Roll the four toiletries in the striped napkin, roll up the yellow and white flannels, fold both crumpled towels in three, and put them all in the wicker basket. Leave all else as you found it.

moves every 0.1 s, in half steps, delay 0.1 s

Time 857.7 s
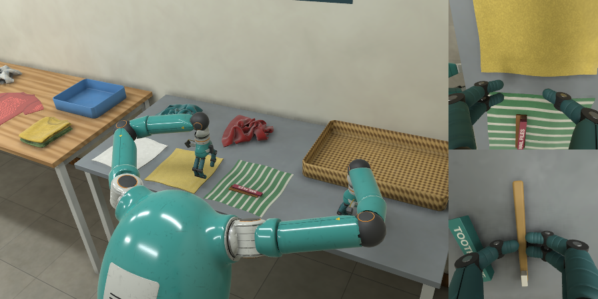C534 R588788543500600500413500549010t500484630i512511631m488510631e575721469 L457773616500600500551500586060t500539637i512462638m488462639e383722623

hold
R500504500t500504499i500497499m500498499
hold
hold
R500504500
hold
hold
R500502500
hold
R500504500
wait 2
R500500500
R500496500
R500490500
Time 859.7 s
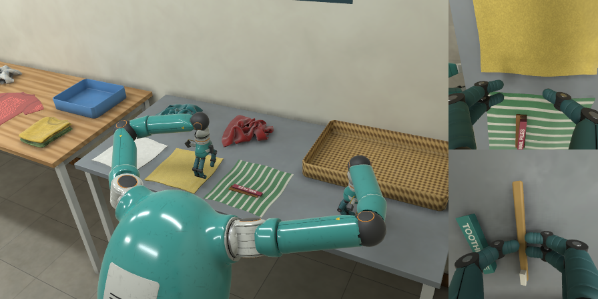C534 R589783543500600500413500549008t500486630i512510631m488510630e575720469 L457773616500600500551500586060t500539637i512462638m488462639e383722623

R499482498
R500482500
R500484500
R500490500
hold
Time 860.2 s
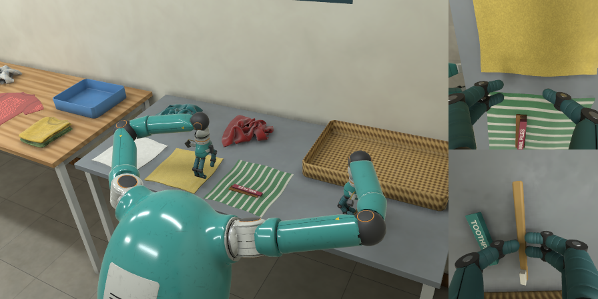C534 R588779543500600500413500549007t500486630i512510631m488510630e575719468 L457773616500600500551500586060t500539637i512462638m488462639e383722623

hold
R500500500
hold
R498500501500498500500
R488500507500492500500
R475498513500486500500
R459498520500478500500
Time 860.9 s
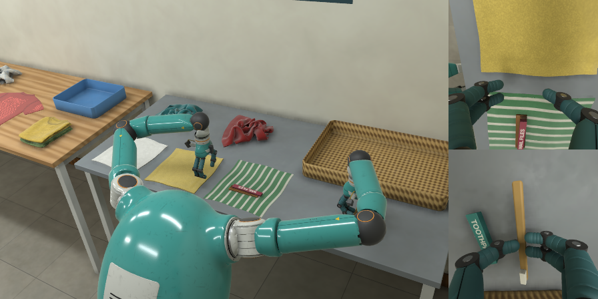C534 R587779544500600500411500546007t500486630i512510631m488510630e575719469 L457773616500600500551500586060t500539637i512462638m488462639e383722623

R446498527500470500500
R441496530500466500500
R441496530500466500500
R441498530500466500500
R441498530498466501500
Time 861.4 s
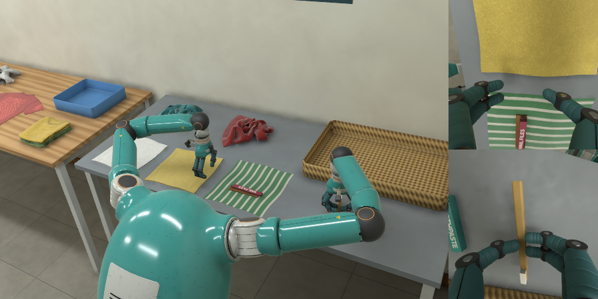C534 R572778551500600500402500519007t500486630i512510631m488510630e577723477 L457773616500600500551500586060t500539637i512462638m488462639e383722623

R442498531498466501500
R442498531500466500500e502510542
R441498530501466502500e500506546
R441496530501466502500
R441496530500466500500
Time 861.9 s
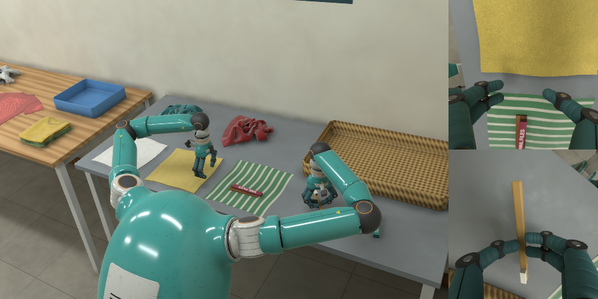C534 R556777560500600500401500487007t500486630i512510631m488510630e577726489 L457772616500600500551500586060t500539637i512462638m488462639e383722623

R441498530500466500500
R441498530500466500500
R443496529500468500500
R442496531500468500500
R442498531500466500500
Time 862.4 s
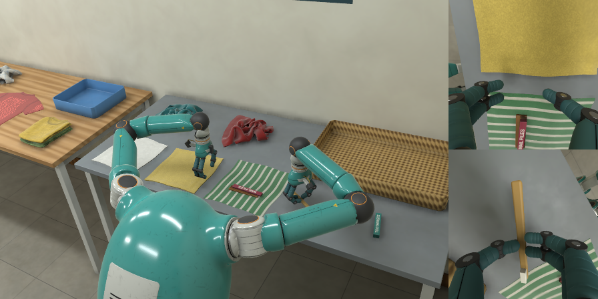C534 R540776568500600500410500457007t500486630i512510631m488510630e575729504 L457773616500600500551500586060t500539637i512462638m488462639e383722623

R441498530500466500500
R443498529500466500500e480502556
R442496531501466502500e478498555
R442496531501466502500
R441498530500466500500
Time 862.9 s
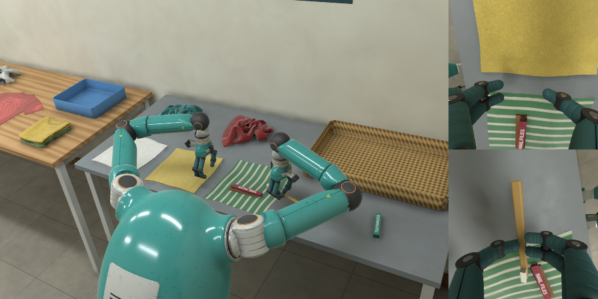C534 R524775576500600500428500430006t500486630i512510631m488510630e570731519 L457772616500600501551500586060t500539637i512462638m488462639e383722623

R441498530500468500500
R441498530500476500500
R443500529500484500500
R442502527501490502500e466482546
R440502528e467474540
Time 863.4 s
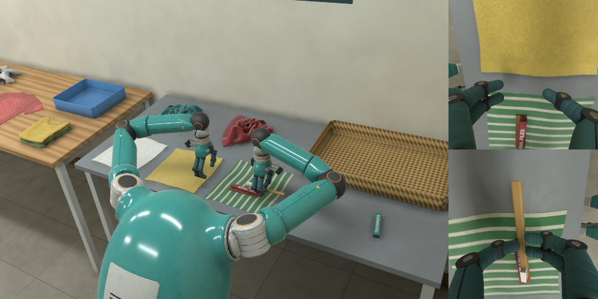C534 R509775584500600499446499416006t500486630i512510631m488510630e561730534 L457773616500600500551500586060t500539637i512462638m488462639e383722623

R440502528e462484543
R442504527
R449508523
R457510521
R473514513
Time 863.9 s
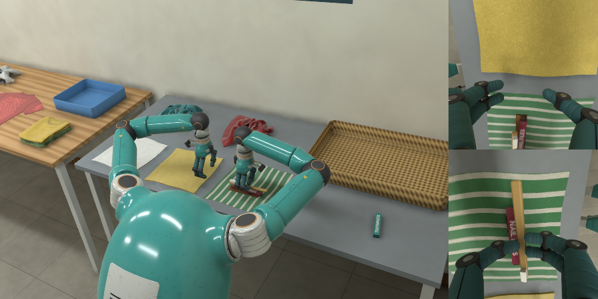C534 R493776591499600500447500415006t500487630i512510631m488510630e551729545 L457773616500600500551500586060t500539637i512462638m488462639e383722623

R489518506
R498518501
R500514500
hold
hold
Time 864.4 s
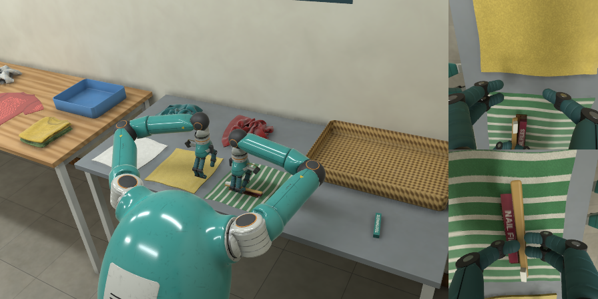C534 R491781592499600500447500415006t500487629i512509631m488510630e550731546 L457773616500600500551500586060t500539637i512462638m488462639e383722623

hold
R501504502
R501508502499500498500
R501510502
R501510502
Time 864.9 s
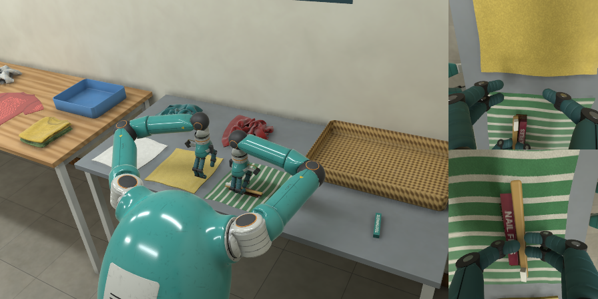C534 R491782592500600500447500415006t500487629i512509631m488509630e550732546 L457773616500600500551500586060t500539637i512462638m488462639e383722623

hold
hold
Rt500502499i500497499m500498499
hold
Rt500503502i500497501m500496501
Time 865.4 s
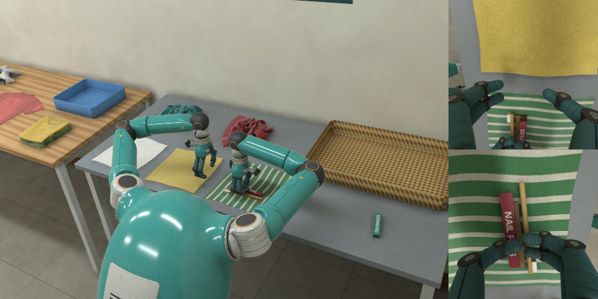C534 R491783593500600500447500415000t500490628i512506629m488507629e550732546 L457773616500600500551500586060t500539637i512462638m488462639e383722623

Rt500503502
Rt500503501i500498501
Rt500500499i500499500m500499500
R500502500t500502499i500498499m500498499
Rt500503498i500497498
R500504500t500503499i500497499m500498499
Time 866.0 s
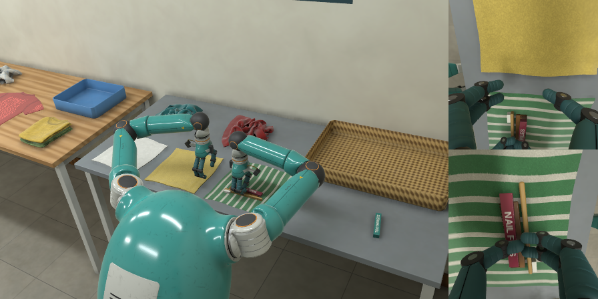C534 R491783593500600500447500415000t500493629i512504630m488504630e550732546 L457773616500600500551500586060t500539637i512462638m488462639e383722623

R500504500i500498499
R500504500
Rm500498499
R500502500t500502499
R500504500
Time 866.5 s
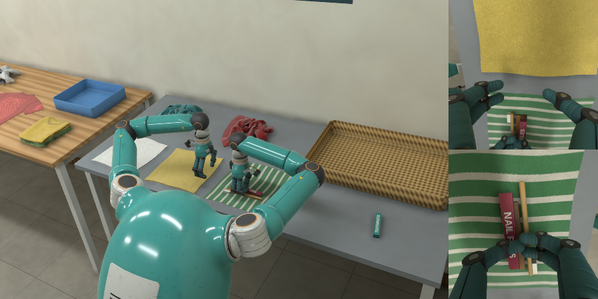C534 R491784593500600500447500415000t500494629i512503630m488503630e550733546 L457773616500600500551500586060t500539637i512462638m488462639e383722623

R500504500
hold
R500502500
hold
hold
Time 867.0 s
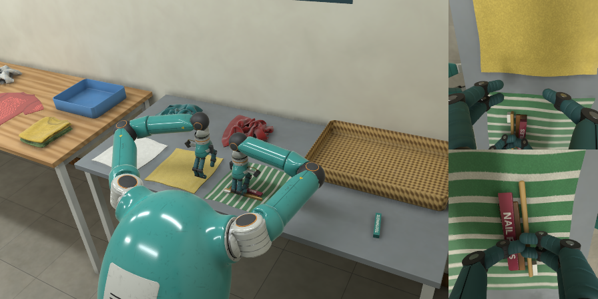C534 R491784593500600500447500415000t500494628i512503630m488503630e550733546 L457773616500600500551500586060t500539637i512462638m488462639e383722623

hold
hold
Rt500499500i500501500m500501500
Rt500497500i500505500m500505500
Rt500495501i500507501m500507501
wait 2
Rt500497500i500504500m500504500
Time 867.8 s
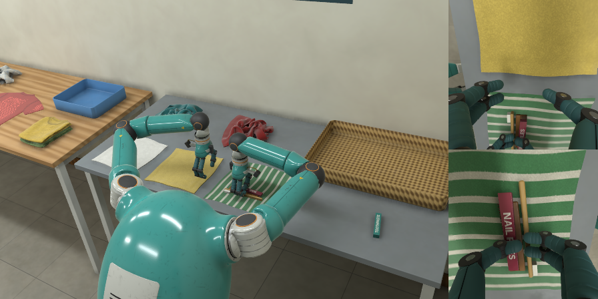C534 R491784593500600500447500415003t500489629i512510631m488510631e550733546 L457773616500600500551500586060t500539637i512462638m488462639e383722623

R500498500
Rt500498500
hold
Rt500497500i500503500m500502500
Ri500502500m500502500
hold
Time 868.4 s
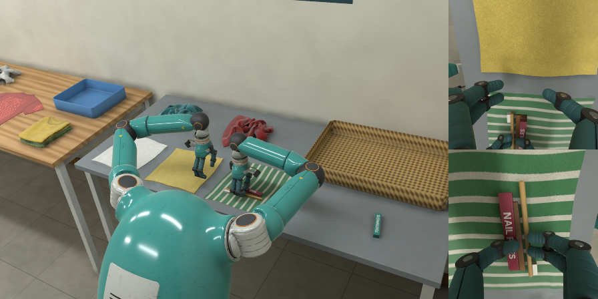C534 R491784593500600500447500415012t500485629i512514631m488514631e550733546 L457773616500600500551500586060t500539637i512462638m488462639e383722623

hold
Rt500497500i500503500m500503500
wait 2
Ri500501500
R500498500t500498501i500502500m500503500
R502494499m500502500
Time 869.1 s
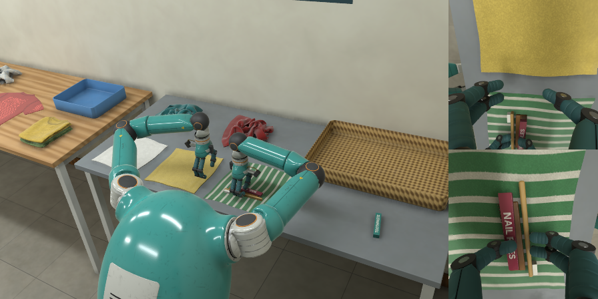C534 R491784593500600500447500415018t500482629i512517631m488517631e550733546 L457773616500600500551500586060t500539637i512462638m488462639e383722623

R502488499t500496500i500504500m500504500
R502482499
R502476499t500496500i500504500m500504500
R502474499
R502474499t500496500i500504500m500504500
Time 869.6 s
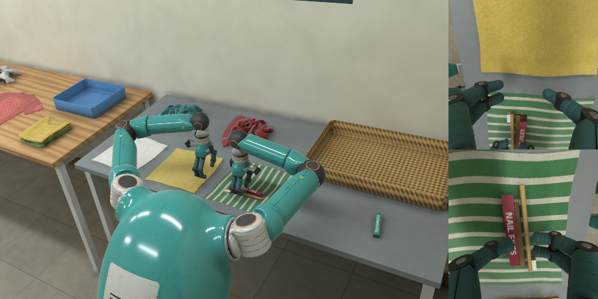C534 R492780592500600500447500415027t500477629i512521631m488522631e550731546 L457773616500600500551500586060t500539637i512462638m488462639e383722623

R504476498500498500500
R504480498
R502488499
hold
hold
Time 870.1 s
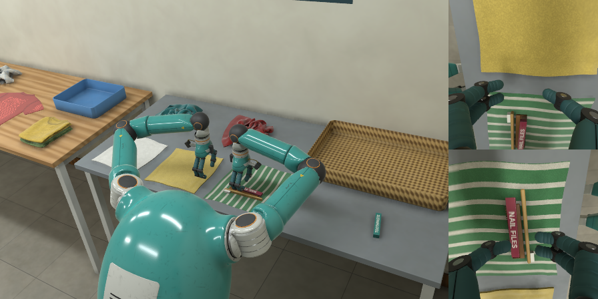C534 R492775592500600500448500415034t500474629i512525631m488525631e550728545 L457773616500600500551500586060t500539637i512462638m488462639e383722623

R516500491500506500500
R536500483500514500500
R557500471500520500500
R571500464500524500500
R577500461500526500500e555496434
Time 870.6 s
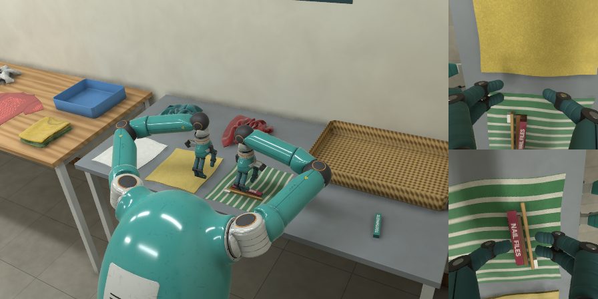C534 R501775588500600500438500421034t500474629i512525631m488525631e559729537 L457773616500600500551500586060t500539637i512462638m488462639e383722623

R577500461500528500500e550492432
R577498461500528500500e544490431
R578498460498528501500
R579500462498528501500
R579500462499526498500
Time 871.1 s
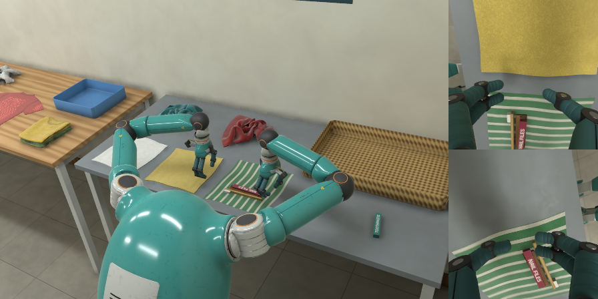C534 R523774577499600500420500440034t500474629i512525631m488525631e571727517 L457772616500600500551500586060t500539637i512462638m488462639e383722623

R577498461499526498500
R577500461500528500500
R577500461500528500500
R579498462500528500500
R579498462500528500500
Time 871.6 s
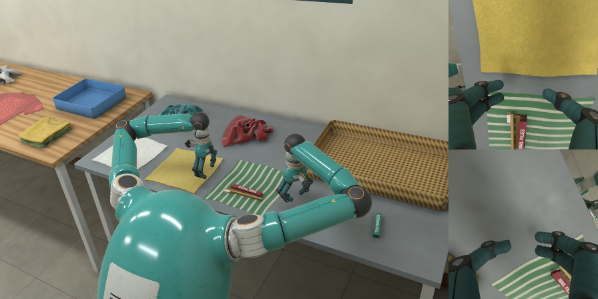C534 R544774566500600500408500462034t500474629i512525631m488525631e577725497 L457773616500600500551500586060t500539637i512462638m488462639e383722623

R579498462500526500500e505480429
R578498463500526500500
R577498461499528498500t500501500m500499500
R577500461499528498500
R578500463500528500500
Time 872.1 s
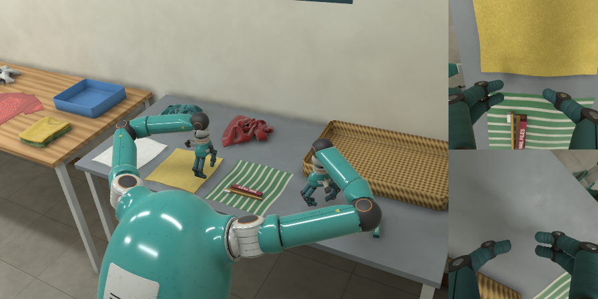C534 R565774556500600500401500487033t500474629i512525631m488525631e577721480 L457773616500600500551500586060t500539637i512462638m488462639e383722623

R579498462500528500500
R579498462500526500500
R578498463500526500500
R577500461500528500500
R577498461500528500500
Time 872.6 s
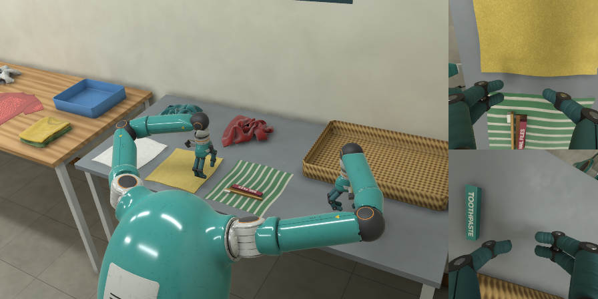C534 R586774545499600500401499512033t500475629i512525631m488524631e575718469 L457773616500600500551500586060t500539637i512462638m488462639e383722623

R578500463499526498500i500499500
R569504467499524498500
R555510472500520500500
R534516484500512500500
R514522492
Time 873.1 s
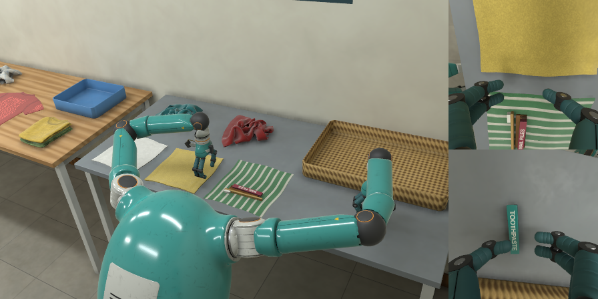C534 R604775536499600500406499533032t500475629i512524631m488524631e574718467 L457773616500600500551500586060t500539637i512462638m488462639e383722623

R502520499
R500514500
R500508500
hold
hold
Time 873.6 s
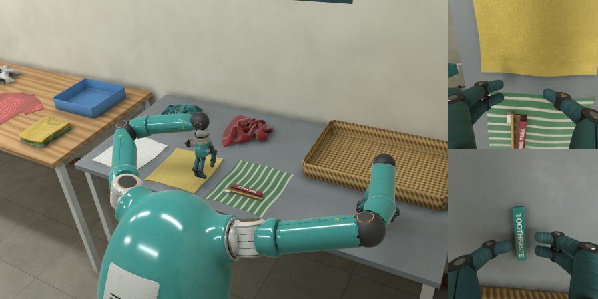C534 R604779536499600500406499534032t500475629i512524631m488524631e574718466 L457773616500600500551500586060t500539637i512462638m488462639e383722623

hold
R501502502
R501506502
R503510501
R503512501501500497500
R504512503
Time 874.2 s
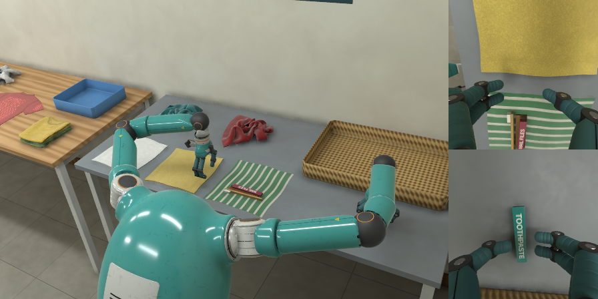C534 R605781536500600500406500534032t500475629i512524631m488524631e574719467 L457773616500600500551500586060t500539637i512462638m488462639e383722623

R501510502
R501512502
R501512502
R503512501
R503512501
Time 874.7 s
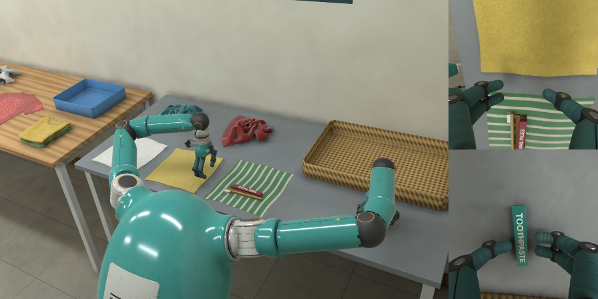C534 R605784536501600500406500534032t500475629i512524631m488524631e575720467 L457773616500600500551500586060t500539637i512462638m488462639e383722623

R500512500
R500510500
R500510500
R500510500
R500508500
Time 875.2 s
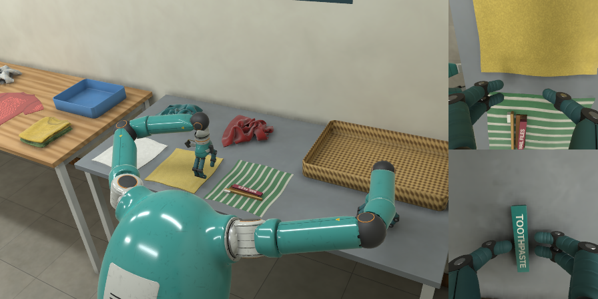C534 R606787536501600500406500534032t500475629i512524631m488524631e575720467 L457773616500600500551500586060t500539637i512462638m488462639e383722623

hold
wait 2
Rt500505500i500495500m500495500
hold
Ri500495500m500495500
Rt500503500i500495500m500495500
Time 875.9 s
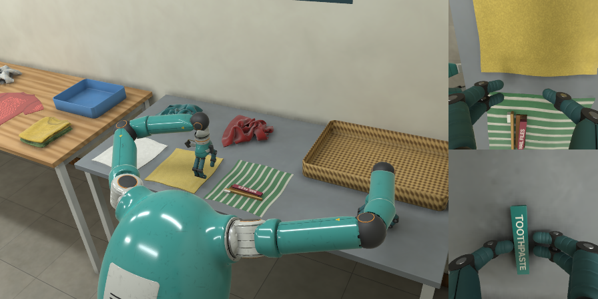C534 R606787536501600500406500534024t500479629i512520631m488520631e575720467 L457773616500600500551500586060t500539637i512462638m488462639e383722623

Ri500495500m500495500
Rt500502500i500495500m500495500
Rt500503500i500495500m500495500
Rt500500499i500499499m500499499
Rt500502498i500498498m500498498
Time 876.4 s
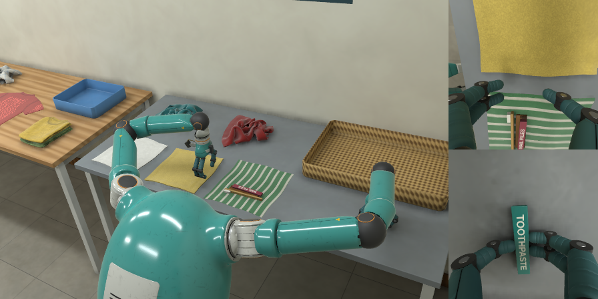C534 R606787536501600500406500534018t500480629i512515631m488515631e575720467 L457773616500600500551500586060t500539637i512462638m488462639e383722623

R500502500t500503498i500498498m500498498
hold
R500502500t500504499i500497499m500497499
hold
R500502500
hold
R500504500
hold
R500502500
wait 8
R500496500
R500492500
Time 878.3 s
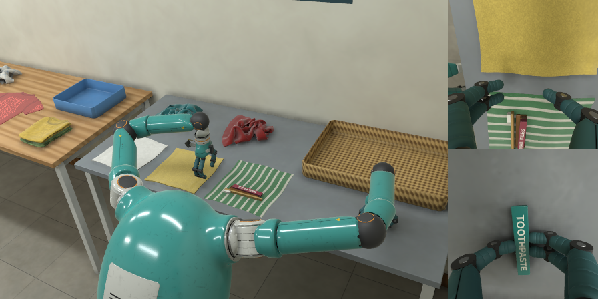C534 R606788536501600500406500534016t500481629i512515630m488515630e575720467 L457773616500600500551500586060t500539637i512462638m488462639e383722623

R500486500
R500480500
R500478500
R500480500
R500480500
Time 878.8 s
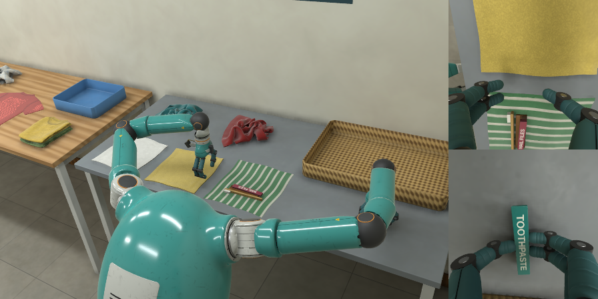C534 R606783536501600500406500534016t500481629i512515630m488515630e575719467 L457773616500600500551500586060t500539637i512462638m488462639e383722623

R500480500
R500482500
R500488500
R500494500
hold
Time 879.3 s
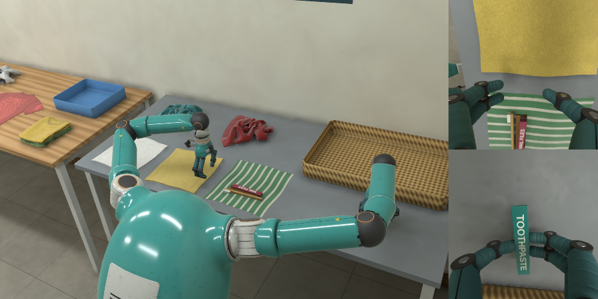C534 R606779536501600500406500534016t500481629i512515630m488515630e574719467 L457773616500600500551500586060t500539637i512462638m488462639e383722623

hold
hold
R483500507500494500500
R464498517500486500500
R443498529500476500500
R430498538500470500500
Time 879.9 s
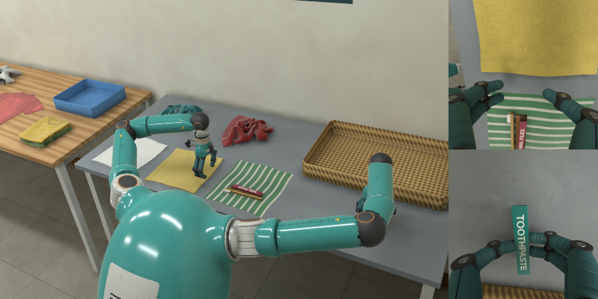C534 R600778539501600500404500527016t500481629i512515630m488515630e575719468 L457773616500600500551500586060t500539637i512462638m488462639e383722623

R423498539500466500500
R423496539500466500500
R422496540498466501500
R422498540498468501500
R423498539500468500500e505506538
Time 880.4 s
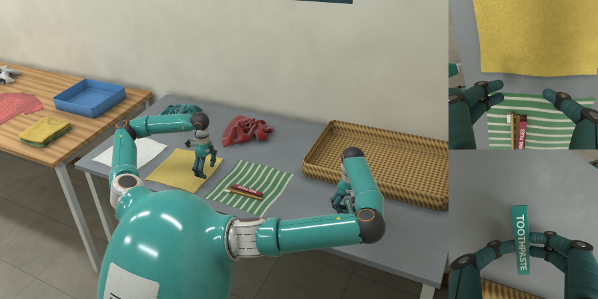C534 R580778550501600500400501496016t500481629i512515630m488515630e577722475 L457773616500600500551500586060t500539637i512462638m488462639e383722623

R423498539500466500500e505510543
R423496539501466502500e504514553
R423498539499468503500
R424496541500468500500
R424496541500466500500
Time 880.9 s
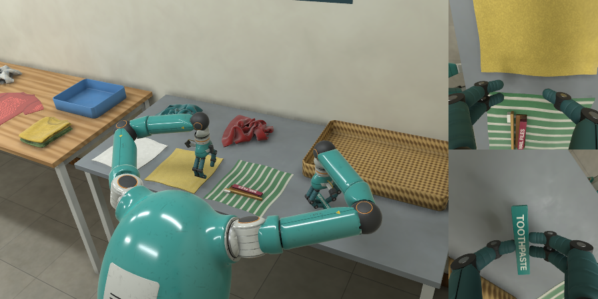C534 R559777560500600500406500466016t500481629i512515630m488515630e577726489 L457773616500600500551500586060t500539637i512462638m488462639e383722623

R422496540500466500500
R423498539500468500500
R424498541501468502500e485508569
R423498539499466503500
R423496539500466500500
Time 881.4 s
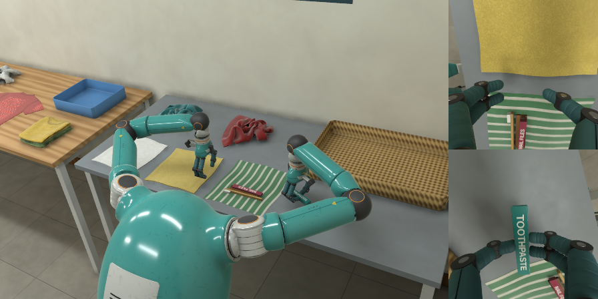C534 R538776572500600501421500439016t500481629i512515630m488515630e574729508 L457772616500600500551500586060t500539637i512462638m488462639e383722623

R422498540500466500500
R423496542500468500500
R424496541500468500500
R426498540500474500500
R431500537501482502500e460498560
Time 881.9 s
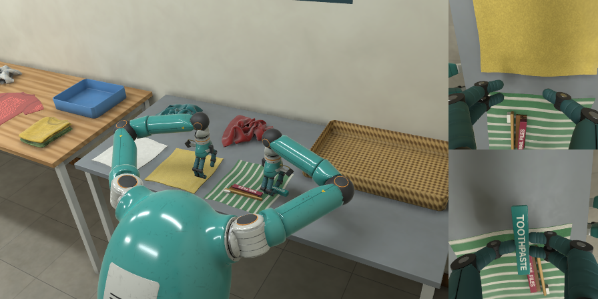C534 R517775583500600500443500418016t500481629i512515630m488515630e565732529 L457773616500600500551500586060t500539637i512462638m488462639e383722623

R438502536
R439504535
R439506535500500500500
R443506533
R453510527
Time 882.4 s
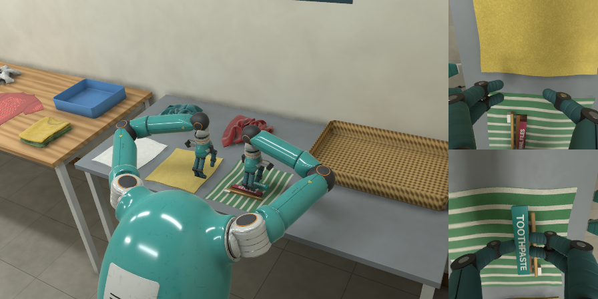C534 R500776592500600500448500415016t500481629i512515630m488515630e553732543 L457773616500600500551500586060t500539637i512462638m488462639e383722623

R466516521
R481520510
R493522504
R500518500
R502514499
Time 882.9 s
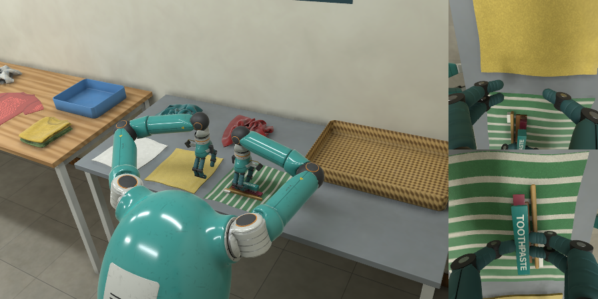C534 R494781596500600500448500415016t500481629i512515630m488515630e549735546 L457773616500600500551500586060t500539637i512462638m488462639e383722623

hold
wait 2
R500500500
R500502500
R500504500
R500504500
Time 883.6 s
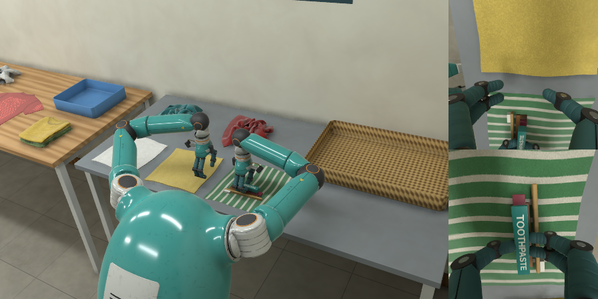C534 R494782596500600500448500415016t500481629i512515630m488515630e550735546 L457773616500600500551500586060t500539637i512462638m488462639e383722623

R500504500
hold
R500504500
hold
R500504500
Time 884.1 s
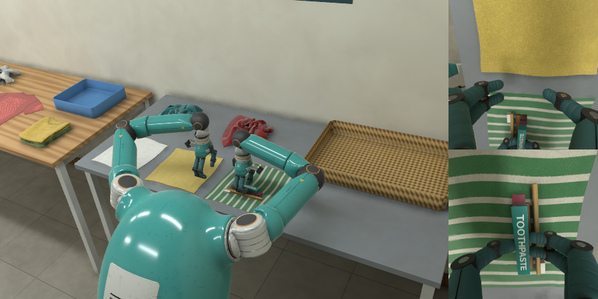C534 R494783596500600500448500415016t500481629i512515630m488515630e550736546 L457773616500600500551500586060t500539637i512462638m488462639e383722623

hold
R500504500
R500500500
hold
hold
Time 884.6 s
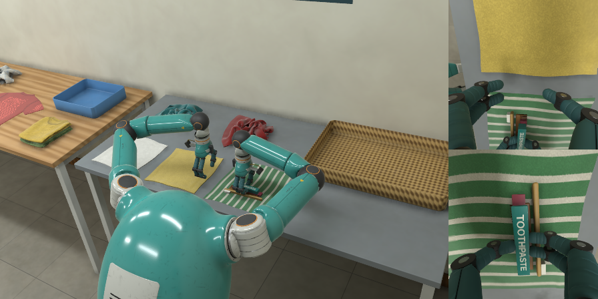C534 R494783596500600500448500415016t500481629i512515630m488515630e550736546 L457773616500600500551500586060t500539637i512462638m488462639e383722623

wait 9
Rt500502499i500498500m500498500
Rt500501500i500499500m500499500
Rt500499500i500501500m500501500
Rt500498500i500502500m500502500
Rt500498500
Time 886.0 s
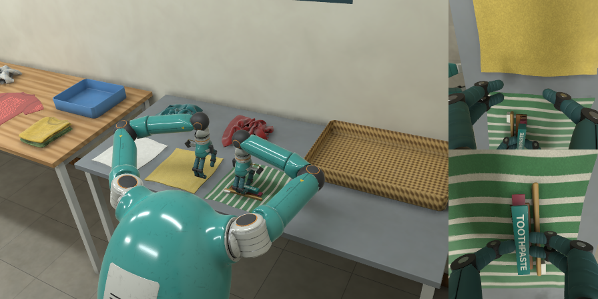C534 R494783596500600500448500415018t500480629i512516631m488516631e550736546 L457773616500600500551500586060t500539637i512462638m488462639e383722623

hold
Rt500497500i500503500m500503500
R500498500t500499500i500504500m500504500
Rt500499500
hold
